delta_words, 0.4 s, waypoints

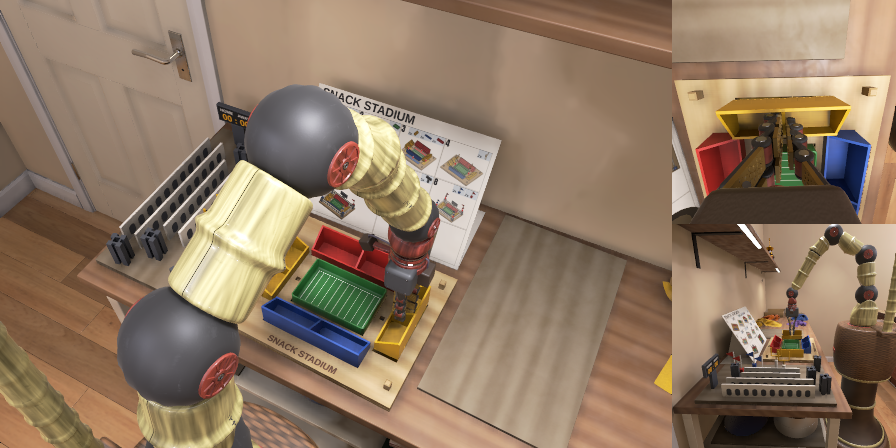R 116 1004 627, 1 100 -1, -48 0 -88, 3. Base. Camera 1085, -1 76 65, 100 1 0

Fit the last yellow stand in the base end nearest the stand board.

R left 1 down 3 away 2 cw 1 close 3 B500500500
